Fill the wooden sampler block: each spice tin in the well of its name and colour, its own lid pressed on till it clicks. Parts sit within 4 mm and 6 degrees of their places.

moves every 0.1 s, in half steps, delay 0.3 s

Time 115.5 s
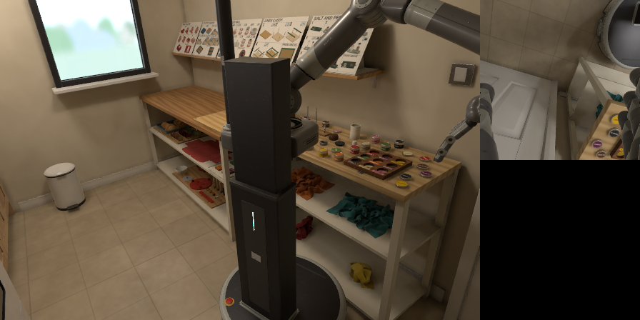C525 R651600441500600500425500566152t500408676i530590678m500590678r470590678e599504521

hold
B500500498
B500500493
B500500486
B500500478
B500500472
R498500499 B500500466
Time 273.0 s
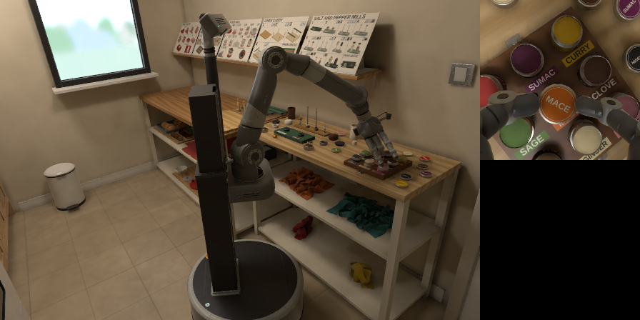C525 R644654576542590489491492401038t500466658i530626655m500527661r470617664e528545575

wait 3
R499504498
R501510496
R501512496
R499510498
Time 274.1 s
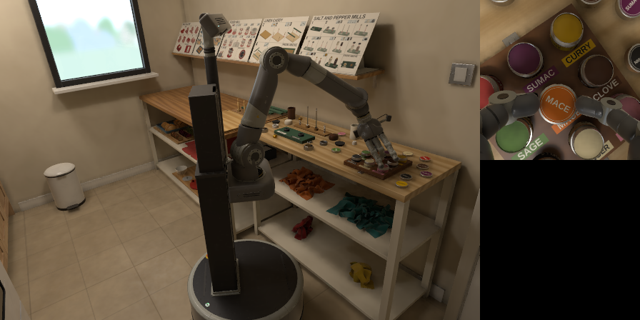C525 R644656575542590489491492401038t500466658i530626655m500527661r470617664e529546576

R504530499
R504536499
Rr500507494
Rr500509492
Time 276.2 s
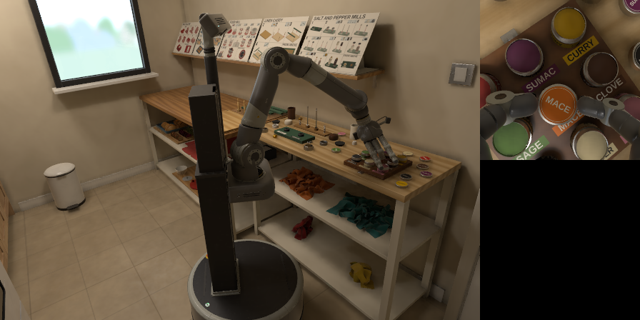C525 R644658576542590489491492401045t500462658i530626655m500531660r470623659e529546576

Rt500501499i500499501m500501500
Rt500501500
Rr500503497
R500496500
R500490500
R499484498
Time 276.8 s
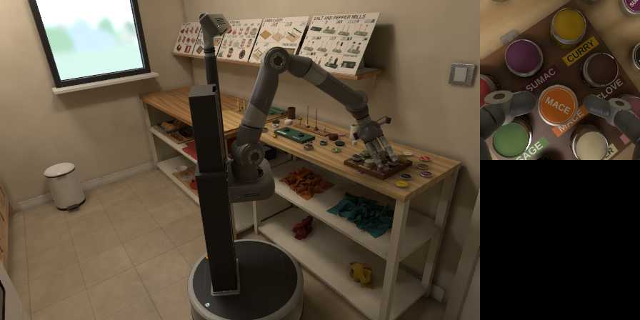C525 R644658575542590489491492401053t500461662i530625656m500537664r470622659e530546576

R500478487r500504496
R501474475501502502500t500499500
R503478455502504506500
R505486440502504506500
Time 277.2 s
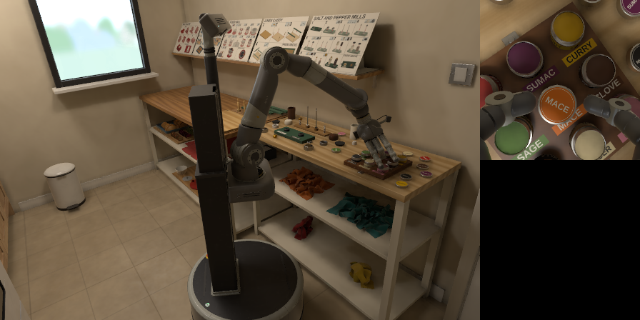C525 R644656575542590489491492401052t500461661i530625657m500537664r470622659e528545575

R506492423500506508500
R505496413501506510500
R506498410501506510500
R506500410501508510500
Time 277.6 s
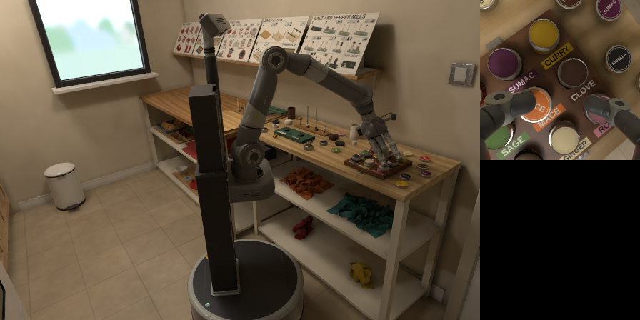C525 R645652564539592489489493401053t500461661i530625657m500537664r470622659e529545572

R504504411503508510500
R505510413503508510500
R506518423500506508500
R505526442500504506500
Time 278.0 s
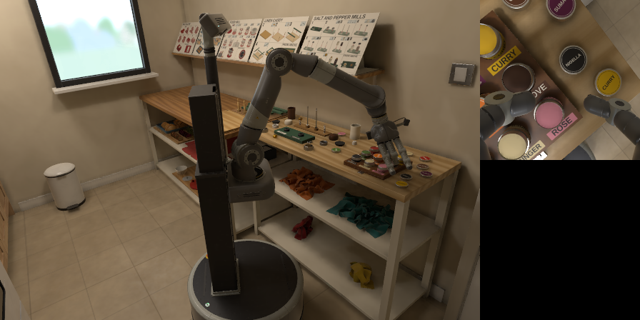C525 R646651546532594488485493401053t500461661i530625657m500537664r470622659e534547569

R502530466
R499530484501502502500
R500518494
hold
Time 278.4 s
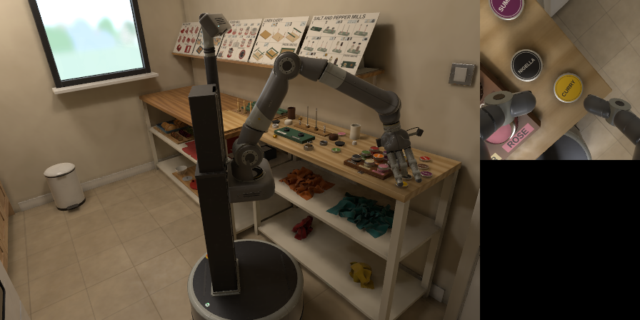C525 R647656529525596488480493402053t500461661i530625657m500537664r470622659e543551564

hold
hold
R498494501
R498486501
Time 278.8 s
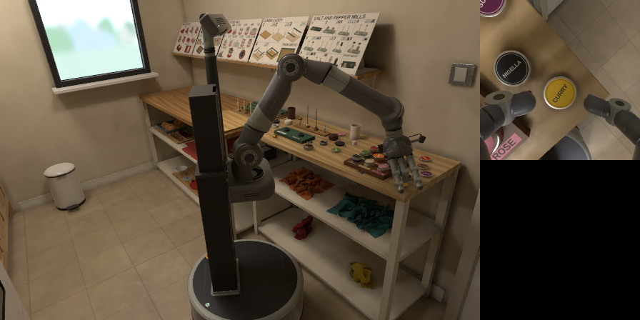C525 R647659527524596488480493402053t500461661i530625657m500537664r470622659e545552564

R500482500501496502500
R504484499501490504500
R505496496501486504500
R503510495500484506500
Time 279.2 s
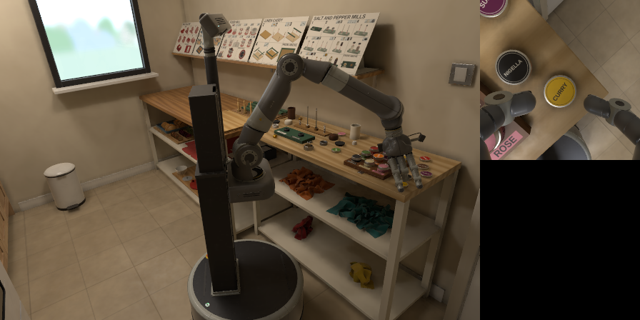C525 R647658528524596488480493402053t500461661i530625657m500537664r470622659e544552564

R503518495500488506500
R502516499501492504500
R500508500
R500502500500498500500
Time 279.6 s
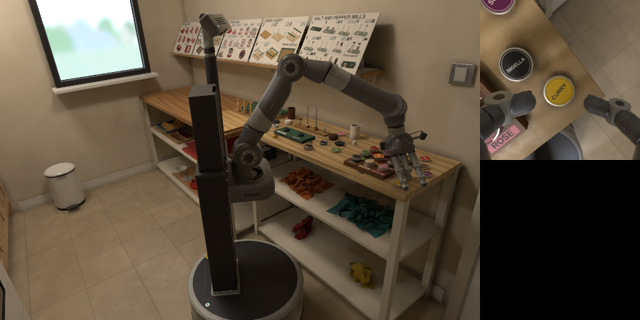C525 R647657527522597491490493401053t500461661i530625657m500537664r470622659e545552562

hold
R498500501
R498502499
R499510498
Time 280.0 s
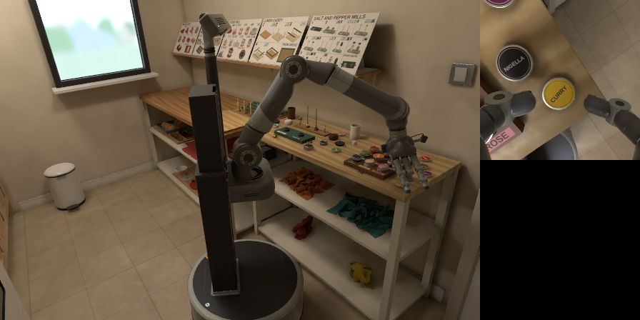C525 R648659527520598492494493400053t500461661i530625657m500537664r470622659e547553561

R500520500
R500526500
R500526500
R500522500
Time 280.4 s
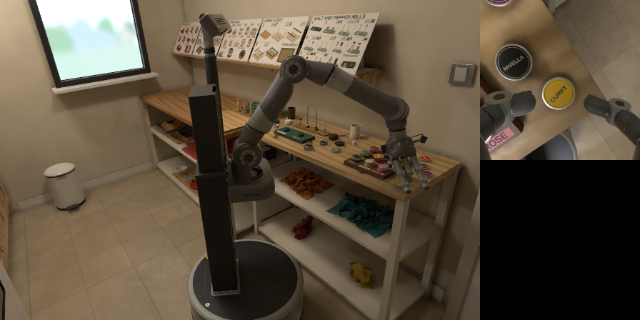C525 R647661527520598492494493400053t500461661i530625657m500537664r470622659e548554561

R500516500
R500508500
hold
Rt500500501
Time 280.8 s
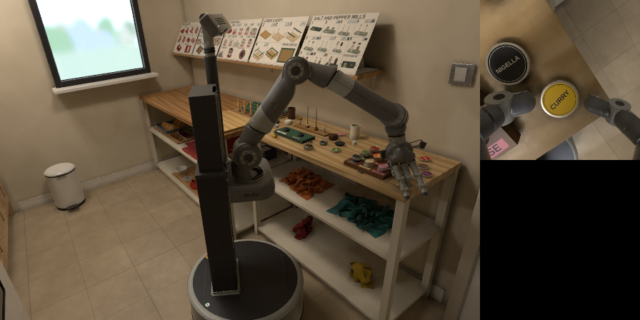C525 R647666527520598492494493400053t500461661i530625657m500537664r470622659e549555561

hold
Rt500503498m500496497r500503498
Rt500505497m500495497
Rm500495497
Rm500496499
Rm500494499
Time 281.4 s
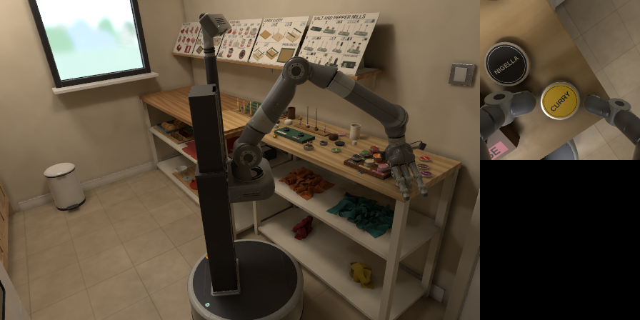C525 R647667527520598492494493400049t500462660i530625657m500535662r470623658e550555561

Rt500501500
Rt500497501m500499499
Rt500504499i500497503m500491498r500497502
Rt500510496i500493506m500483493r500493506
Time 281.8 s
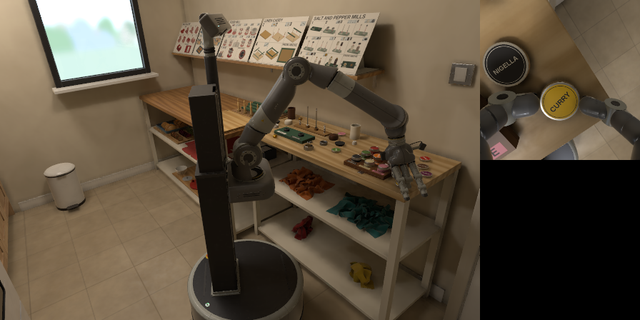C525 R647667527520598492494493400041t500466658i530625657m500530660r470624657e550555561

Rt500516494i500493506m500476489r500492506
Ri500492506r500492506
R500492500t500515494i500492506m500478489r500492506
R501484502t500513495i500492506m500480491r500492505
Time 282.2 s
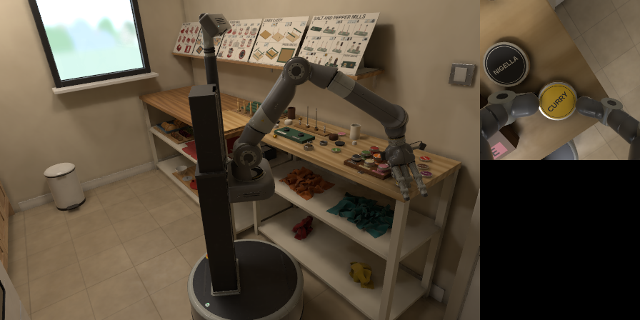C525 R647667527520598492494493400038t500465658i530621660m500527660r470620660e550555561

R501470504t500512495i500492505m500482492r500492505
R502458508500502500500t500510496i500492505m500484493r500492505
R508450520500504500500t500509497i500492505m500486494r500492504
R515448537500504500500t500508497i500492505m500487495r500492504
